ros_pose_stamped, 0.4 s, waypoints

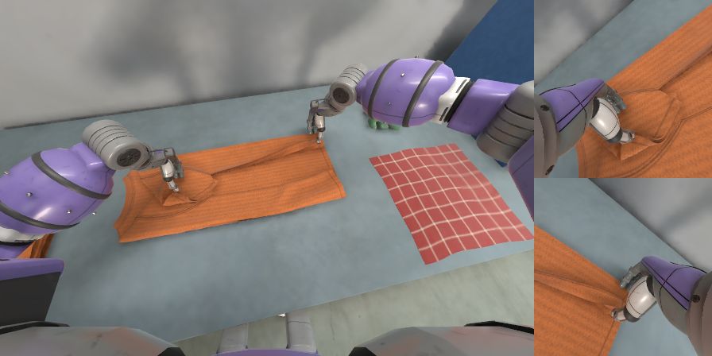R 565 -169 840, -28 -6 -96, 94 20 -28, 46, tips 15 16 124, 21 77 125, 4 77 125, -12 78 121. L 384 269 845, -32 -7 -95, -93 -19 32, 45, tips 15 -17 125, 21 -77 125, 4 -77 125, -12 -77 122. Base. Head 0 62. Camera 140 0 1323, 47 0 -88, 0 -100 0
right_pose: {position: {x: 0.5654, y: -0.1692, z: 0.8404}, orientation: {x: -0.624, y: -0.768, z: 0.111, w: 0.090}}
right_gripper: {position: 0.0455}
right_thumb: {thumb_x: 0.0153, thumb_y: 0.0164, thumb_z: 0.1241}
right_index: {index_x: 0.0210, index_y: 0.0767, index_z: 0.1251}
right_middle: {middle_x: 0.0036, middle_y: 0.0771, middle_z: 0.1248}
right_ring: {ring_x: -0.0123, ring_y: 0.0777, ring_z: 0.1212}
left_pose: {position: {x: 0.3836, y: 0.2692, z: 0.8448}, orientation: {x: 0.766, y: -0.622, z: -0.103, w: 0.127}}
left_gripper: {position: 0.0453}
left_thumb: {thumb_x: 0.0152, thumb_y: -0.0167, thumb_z: 0.1246}
left_index: {index_x: 0.0207, index_y: -0.0771, index_z: 0.1254}
left_middle: {middle_x: 0.0041, middle_y: -0.0770, middle_z: 0.1254}
left_ring: {ring_x: -0.0122, ring_y: -0.0767, ring_z: 0.1220}
base: {forward: 0.0000, left: 0.0000, turn_left: 0.000}
head: {pan: -0.001, tilt: 1.083}

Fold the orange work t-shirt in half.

right_pose: {position: {x: 0.4610, y: -0.1950, z: 0.8440}, orientation: {x: -0.626, y: -0.766, z: 0.114, w: 0.092}}
right_gripper: {position: 0.0453}
right_thumb: {thumb_x: 0.0152, thumb_y: 0.0163, thumb_z: 0.1242}
right_index: {index_x: 0.0214, index_y: 0.0765, index_z: 0.1248}
right_middle: {middle_x: 0.0036, middle_y: 0.0775, middle_z: 0.1247}
left_pose: {position: {x: 0.2525, y: 0.2560, z: 0.8553}, orientation: {x: 0.735, y: -0.599, z: -0.201, w: 0.246}}
left_thumb: {thumb_x: 0.0152, thumb_y: -0.0164, thumb_z: 0.1241}
left_index: {index_x: 0.0207, index_y: -0.0770, index_z: 0.1254}
left_middle: {middle_x: 0.0043, middle_y: -0.0776, middle_z: 0.1252}
base: {forward: -0.0001, left: -0.0002, turn_left: 0.001}
head: {pan: 0.000, tilt: 1.082}
